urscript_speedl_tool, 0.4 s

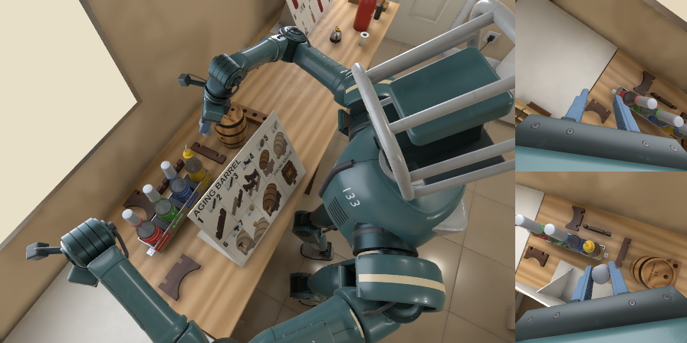R -174 660 517, -42 91 -2, -6 0 100, 28. L -369 639 127, -42 91 4, 13 2 99, 45. Base. Camera 1766, -2 88 48, 100 3 0

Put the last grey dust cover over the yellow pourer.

speedl(in_tool([0.084, -0.070, 0.010, -0.03, 0.00, 0.08]), a=5) # right
rq_move(255) # right
speedl(in_tool([0.000, 0.000, 0.000, 0.00, 0.00, 0.00]), a=5) # left
rq_move(151) # left
set_base([0.000, 0.000, 0.000])
